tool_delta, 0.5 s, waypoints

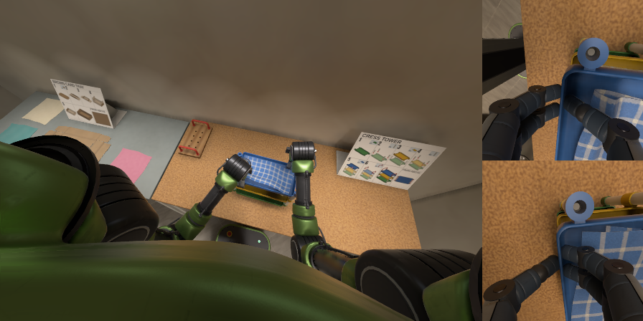R 249 738 361, 1 100 -5, -29 -5 -95, 0, tips 0 -10 145, 12 6 146, -12 6 146. L 5 738 269, -1 99 -15, 30 15 94, 0, tips 0 8 145, 12 -8 146, -12 -8 146. Base. Camera 975, 0 89 46, 100 0 0

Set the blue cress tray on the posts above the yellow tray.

R500500499500500500521t500491500i500511500m500513500 L500500499500500500523t500514500i500489500m500489500 B500500500
